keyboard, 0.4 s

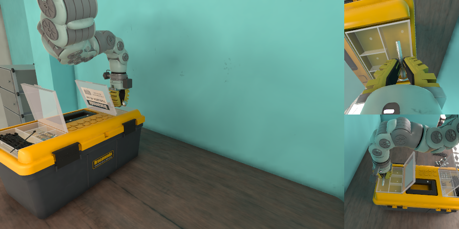R -206 209 743, 0 100 1, 49 -1 87, 6. Camera 434, 2 31 95, 100 -6 0

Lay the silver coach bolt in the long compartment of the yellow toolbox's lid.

> f9 w1 x6
